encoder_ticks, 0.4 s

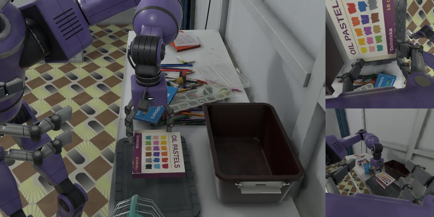R joints 66 48 13 114 -56 77 -19, 494 -69 364, -7 100 -7, 98 6 -17, 128. L joints -40 126 73 124 -76 75 17, 455 223 99, 0 0 -100, -66 -75 0, 94. Torso joints 368. Camera 960 -269 693, -55 59 -59, 73 68 0
2796,2589,2200,3347,1407,2922,1831,128,1595,3477,2873,3455,1179,2900,2246,94,368

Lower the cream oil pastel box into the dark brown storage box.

2797,2589,2198,3347,1406,2922,1831,128,1663,3455,2888,3334,1253,3009,2113,89,368
